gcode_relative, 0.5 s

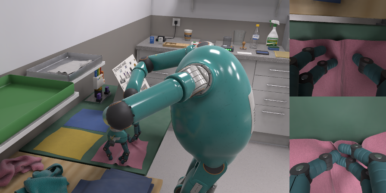R 332 68 17, 0 0 -100, -100 -3 0, 0, tips 0 -4 142, 12 9 143, -12 2 145. L 324 253 18, -2 0 -100, 100 4 -2, 34, tips 0 34 146, 12 -27 147, -12 -7 147. Base. Camera -131 1350 776, 27 -89 -36, -95 -31 3

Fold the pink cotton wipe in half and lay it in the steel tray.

T2 G91 G1 X-0.1 Y0.0 Z-2.7 A0.0 B0.0 C0.0 S0.0
T2 M100 (thumb) 0.0 -26.6 -10.1
T2 M100 (index) 0.0 22.0 -6.8
T2 M100 (middle) 0.0 22.0 -9.3
